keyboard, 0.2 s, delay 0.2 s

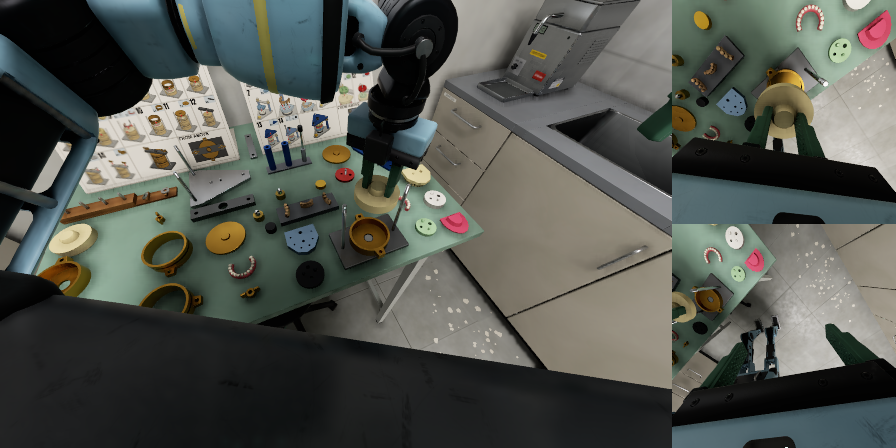R 347 107 179, 0 100 0, 99 0 -14, 110. L 74 278 288, 0 100 0, 85 0 -53, 32. Base. Head 8 54. Camera 1341, 0 81 59, 100 0 0

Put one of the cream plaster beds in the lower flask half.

L> f36 s1 x9
